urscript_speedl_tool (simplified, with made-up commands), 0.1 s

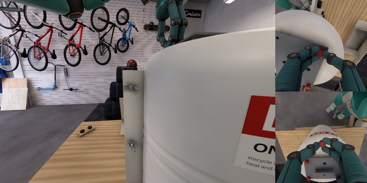R 214 -139 58, -1 100 0, -99 -1 -12, 4, tips 0 -11 145, 12 12 146, -12 8 146. L 95 -78 297, 10 99 -6, -31 9 95, 5, tips 0 10 143, 12 -12 146, -12 -11 146. Base. Head 40 12. Camera 1062, 0 21 98, 100 0 0

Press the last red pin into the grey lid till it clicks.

right: speedl(in_tool([0.000, 0.000, 0.000, 0.00, 0.00, 0.00]), a=5)
right: rq_move(255)
right: set_thumb([0.000, 0.000, 0.000])
right: set_index([0.000, 0.000, 0.000])
right: set_middle([0.000, 0.000, 0.000])
left: speedl(in_tool([0.001, 0.000, -0.012, -0.22, 0.11, 0.01]), a=5)
left: rq_move(215)
left: set_thumb([0.000, 0.018, 0.001])
left: set_index([0.000, -0.016, -0.008])
left: set_middle([0.000, -0.018, -0.002])
set_base([0.000, 0.000, 0.00])
set_head([0.00, 0.00])
